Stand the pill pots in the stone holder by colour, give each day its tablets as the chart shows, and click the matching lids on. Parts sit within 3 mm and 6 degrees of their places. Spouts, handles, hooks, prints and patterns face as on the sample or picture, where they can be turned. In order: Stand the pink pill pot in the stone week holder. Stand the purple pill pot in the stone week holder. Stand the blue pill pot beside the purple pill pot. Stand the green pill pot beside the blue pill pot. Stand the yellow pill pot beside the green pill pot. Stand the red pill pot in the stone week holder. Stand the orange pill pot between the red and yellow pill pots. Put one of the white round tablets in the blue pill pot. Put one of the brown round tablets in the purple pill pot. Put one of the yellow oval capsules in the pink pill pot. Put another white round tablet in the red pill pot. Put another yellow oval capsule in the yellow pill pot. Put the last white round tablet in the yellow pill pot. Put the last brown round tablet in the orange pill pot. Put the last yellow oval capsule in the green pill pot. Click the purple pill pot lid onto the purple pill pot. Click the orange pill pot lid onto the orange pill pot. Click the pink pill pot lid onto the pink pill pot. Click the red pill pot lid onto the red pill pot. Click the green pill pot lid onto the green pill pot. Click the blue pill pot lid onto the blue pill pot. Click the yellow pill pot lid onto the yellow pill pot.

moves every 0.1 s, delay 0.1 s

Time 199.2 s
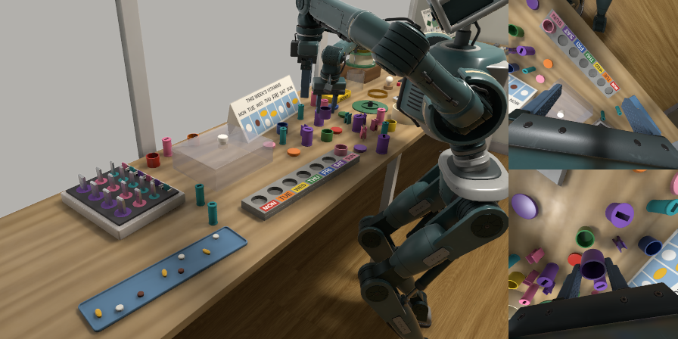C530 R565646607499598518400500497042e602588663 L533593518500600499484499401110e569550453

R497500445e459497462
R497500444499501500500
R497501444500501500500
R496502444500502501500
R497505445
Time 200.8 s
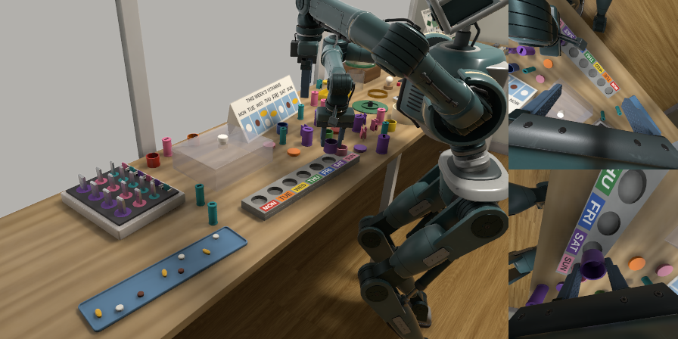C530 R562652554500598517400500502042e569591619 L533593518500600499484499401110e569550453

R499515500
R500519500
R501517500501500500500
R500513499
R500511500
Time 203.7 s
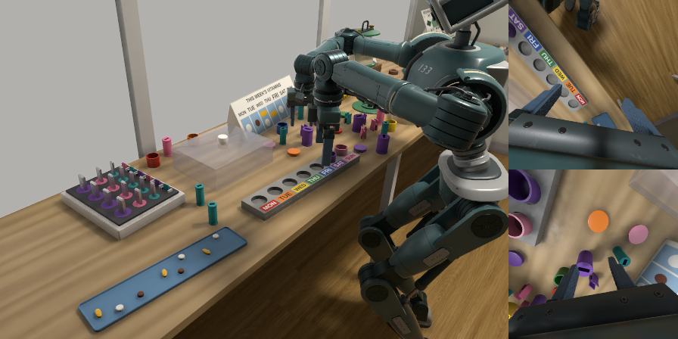C530 R540650592501600507400501503054e585592648 L542622479500600500499500400110e588575419

R474505548496500501500 L504513496
R476508545497500500500
R483510533498500500500
R490510519
R495508509
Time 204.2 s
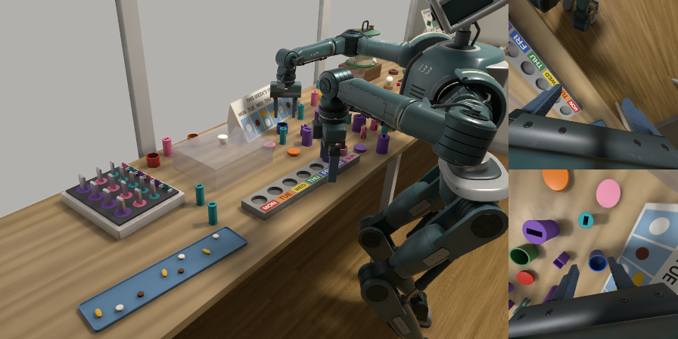C530 R527654615501600501400501503054e591594655 L545629476500600500501500400110e591579417

R497505504500500501500
hold
R500500500500500500500
hold
R500500500
hold
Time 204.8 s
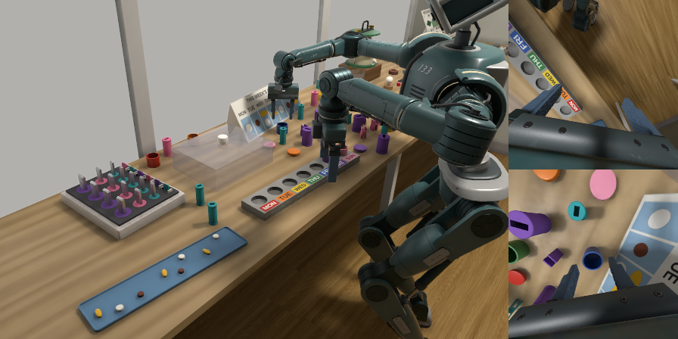C530 R526656618500600500400500503054e591596655 L545629476500600500501500400110e591579417

hold
R501507502
R502515503
R502521503
R501521501
R500516501
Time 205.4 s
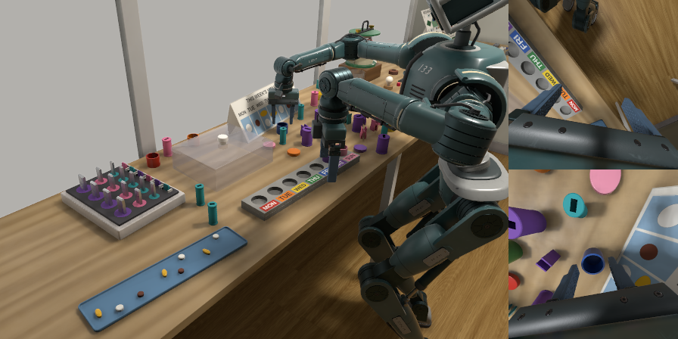C530 R526662619500600500400500503054e592598655 L545629476500600500501500400110e591579417

R500510500e499502499
R500505500e500498500
hold
hold
hold
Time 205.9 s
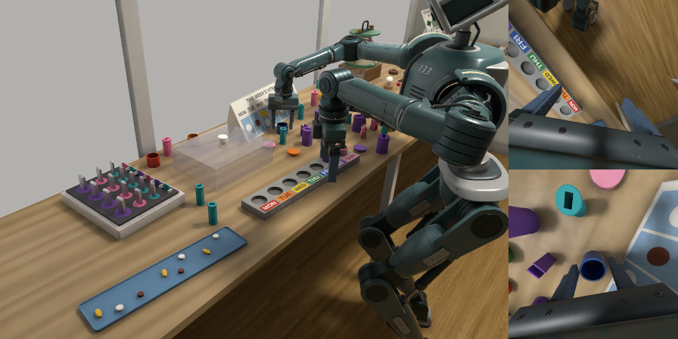C530 R526666619500600500400500503054e591599655 L545629476500600500501500400110e591579417

R500500500500500500477
hold
R500500500
hold
hold
hold
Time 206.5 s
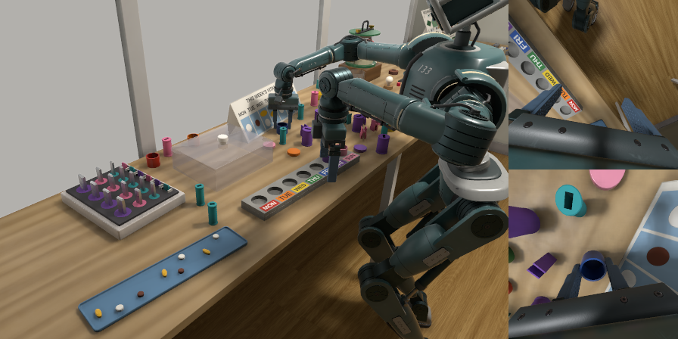C530 R526666619500600500400500503043e591599655 L545629476500600500501500400110e591579417

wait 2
R500487500
R500473499
R501460496 L500500500
R503456491
R507461478
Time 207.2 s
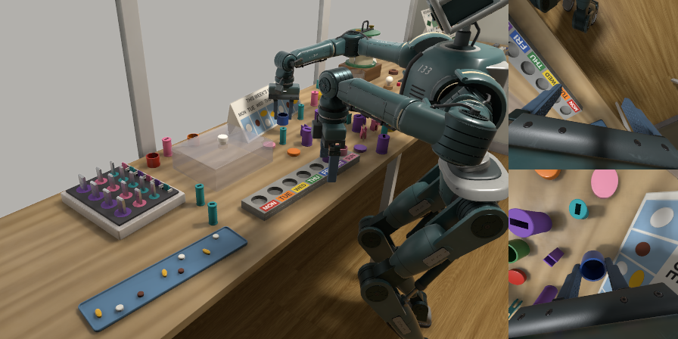C530 R527654618500600500400500503043e592595656 L544629476500600500501500400110e591579417

R511473463
R513487454
R514496450499500500500
R514500450
R515501449e482496479
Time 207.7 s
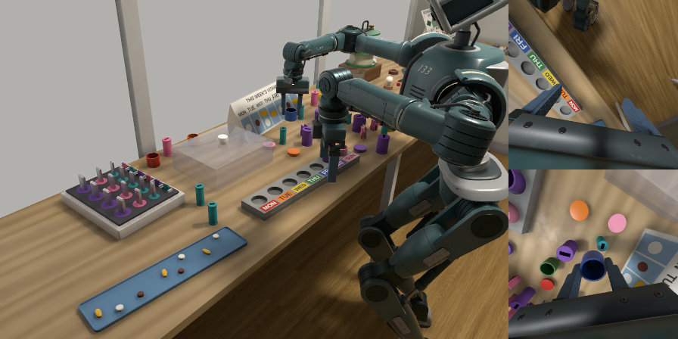C530 R533644597500600500400500503043e587590651 L544629476501600500501500400110e591579417

R515501449
R515500449
R515500450
R514500450
R515502449
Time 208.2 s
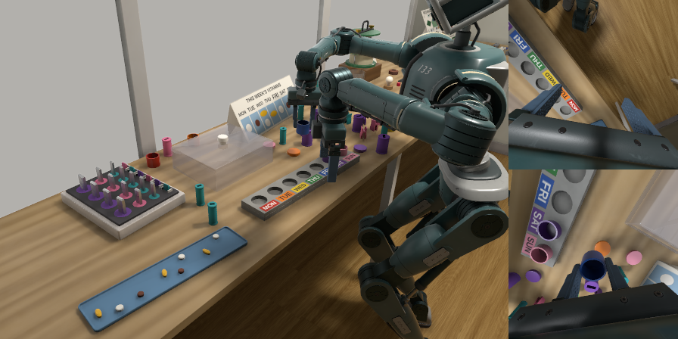C530 R542644570500600500400500503043e577589638 L544629476500600500501500400110e591579417

R515504450
R514508451
R513512455
R509515469
R505514484
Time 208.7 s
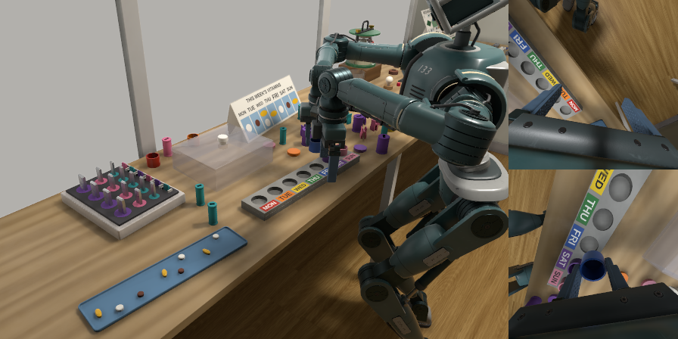C530 R550648544501600500400501503043e569590619 L544629476500600500501500400110e591579417

R501510494
R500506497
hold
hold
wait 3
R500508500501500500500
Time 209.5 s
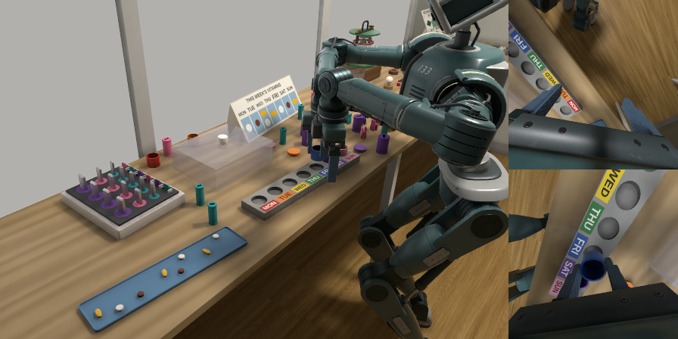C530 R550652541500600500400500503043e568593615 L544629476500600500501500400110e591579417

R500515500
R500518500501500500500
R500516500
R500514500
R500511500
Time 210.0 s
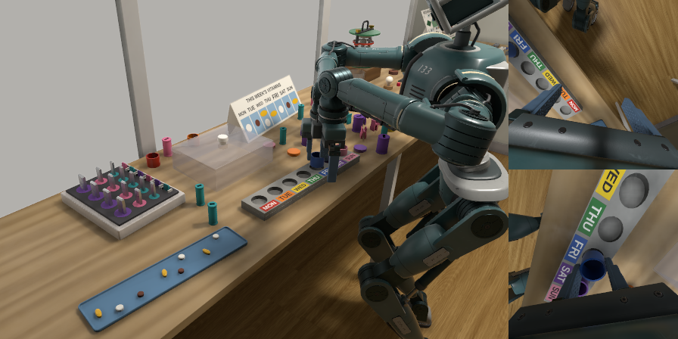C530 R550659541500600501400500503043e568596614 L544629476500600500501500400110e591579417

R500508500
R500506500
R500504500
hold
hold
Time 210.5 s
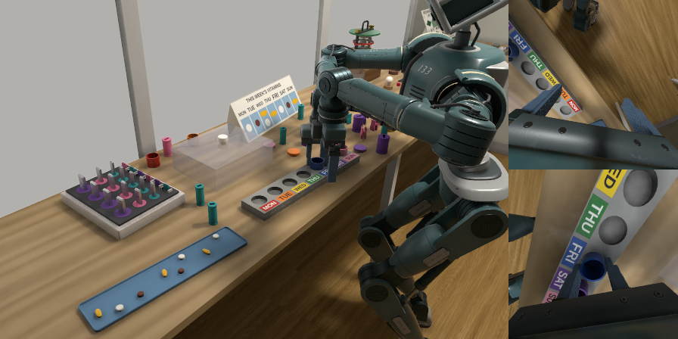C530 R550663541500600501400500503043e568598613 L545629476500600500501500400110e591579417

R500500500501500500511
hold
hold
hold
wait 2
R500488500
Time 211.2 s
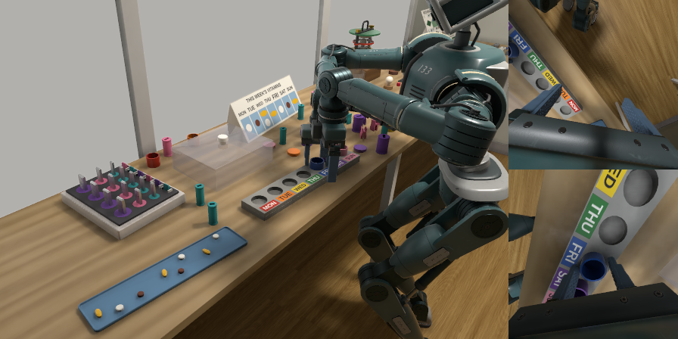C530 R550663541500600502400500503054e568598613 L544629476500600500501500400110e591579417

R500475500
R500463500
R500458500
R500463500
R500474500
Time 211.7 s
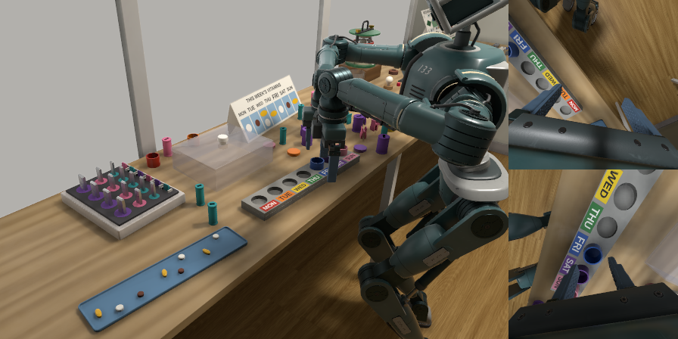C530 R550647541500600502400500503054e568591614 L544629476500600500501500400110e591579417

R500487500
hold
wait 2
B501502497
B502506491
B503511483
